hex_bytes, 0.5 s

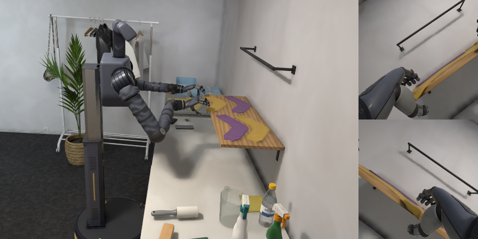R 195 610 1862, 80 58 17, 57 -81 12, 66, tips 15 6 124, 21 87 126, 4 87 126, -13 87 122, -28 89 109. L 192 611 2162, 80 58 -16, -57 81 12, 66, tips 15 -6 124, 21 -87 125, 4 -87 125, -13 -88 122, -28 -90 109. Base. Camera 1042, 2 35 94, 100 -6 0

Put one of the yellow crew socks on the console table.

7F18017F18008008004F28008008008008008008008008008008008008008008007FA80A800800800800507800800800800800800800800800800800800800800800800800800
